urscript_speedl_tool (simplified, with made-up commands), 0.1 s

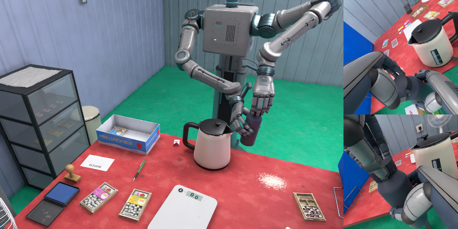R 329 580 825, 62 47 -63, -70 -4 -71, 49, tips 13 15 122, 22 80 123, 3 78 123, -12 80 119, -28 78 107. L 323 493 833, -1 100 0, 31 1 95, 35, tips 14 -21 121, 21 -69 123, 3 -72 124, -13 -64 119, -28 -65 108. Camera 677, -1 52 85, 100 2 0

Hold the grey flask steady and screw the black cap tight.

right: speedl(in_tool([0.000, 0.000, 0.000, 0.00, 0.00, 0.00]), a=5)
right: rq_move(155)
right: set_thumb([0.011, -0.151, 0.040])
right: set_index([0.000, 0.065, 0.005])
right: set_middle([-0.005, 0.056, 0.010])
right: set_ring([0.000, 0.031, 0.000])
right: set_little([0.000, 0.010, 0.000])
left: speedl(in_tool([0.000, 0.000, 0.000, 0.00, 0.00, 0.00]), a=5)
left: rq_move(203)
left: set_thumb([0.000, 0.000, 0.000])
left: set_index([0.000, 0.000, 0.000])
left: set_middle([0.000, 0.000, 0.000])
left: set_ring([0.000, 0.000, 0.000])
left: set_little([0.000, 0.000, 0.000])
